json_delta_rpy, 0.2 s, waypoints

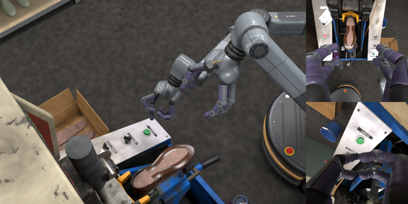R 831 265 651, 46 52 -72, -89 27 -37, 0, tips 0 0 176, 22 14 130, -22 14 130, -22 -14 130. L 620 445 1094, 46 33 -82, 69 -72 9, 99, tips 22 60 176, 22 -59 176, -22 -60 176, -22 59 176. Camera 583 1131 2130, 15 -53 -83, -99 -15 -8

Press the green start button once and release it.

{"right": {"position": {"x": -12.6, "y": -11.0, "z": 37.3}, "rotation": {"roll": 0.6, "pitch": 0.5, "yaw": 0.0}, "thumb": {"thumb_x": 0.3, "thumb_y": -0.2, "thumb_z": -0.7}, "index": {"index_x": 0.0, "index_y": -0.2, "index_z": -0.2}, "middle": {"middle_x": 0.0, "middle_y": 0.4, "middle_z": 0.2}, "ring": {"ring_x": 0.0, "ring_y": -0.1, "ring_z": -0.1}}, "left": {"position": {"x": 0.1, "y": 1.0, "z": -0.5}, "rotation": {"roll": -0.2, "pitch": 0.2, "yaw": 0.1}, "thumb": {"thumb_x": 0.0, "thumb_y": -0.5, "thumb_z": -0.2}, "index": {"index_x": 0.0, "index_y": 0.1, "index_z": -0.1}, "middle": {"middle_x": 0.0, "middle_y": 0.2, "middle_z": 0.1}, "ring": {"ring_x": 0.0, "ring_y": 1.0, "ring_z": -0.3}}}
